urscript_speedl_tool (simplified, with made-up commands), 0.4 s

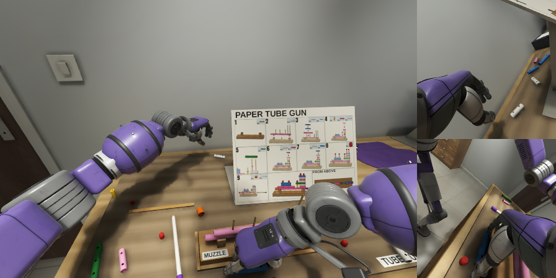R 93 428 169, -1 99 10, -99 0 -10, 64, tips 15 -7 125, 15 100 125, 6 44 74, -10 40 66. L -13 334 575, 23 91 36, -48 42 -77, 27, tips 15 -26 124, 23 -68 126, 6 -68 125, -10 -40 66. Base. Head 7 30. Camera 455, 0 50 86, 100 0 0

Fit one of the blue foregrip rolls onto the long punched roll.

right: speedl(in_tool([0.000, 0.000, 0.005, 0.00, 0.00, 0.00]), a=5)
right: rq_move(85)
right: set_thumb([0.000, 0.000, 0.000])
right: set_index([0.000, 0.000, 0.000])
right: set_middle([0.000, 0.000, 0.000])
right: set_ring([0.000, 0.000, 0.000])
left: speedl(in_tool([0.002, 0.002, -0.001, -0.02, 0.01, 0.00]), a=5)
left: rq_move(183)
left: set_thumb([0.000, 0.000, 0.000])
left: set_index([0.000, 0.000, 0.000])
left: set_middle([0.000, 0.000, 0.000])
left: set_ring([0.000, 0.000, 0.000])
set_base([0.000, 0.000, 0.000])
set_head([0.00, 0.00])
